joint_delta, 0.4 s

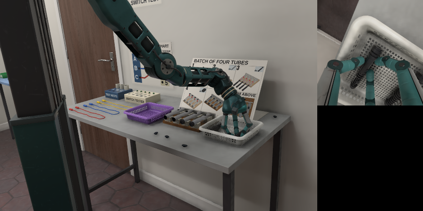R joints -20 30 49 -48 -72 -93, 558 76 19, 6 -10 -99, -58 81 -12, 26, tips 0 -23 152, 18 10 150, -17 10 150. Torso joints 769. Base. Camera 90 -818 458, 17 94 -29, 98 -20 -8

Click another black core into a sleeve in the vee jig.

R500481597516447441484t500503499i498499500m502499500 B500500500
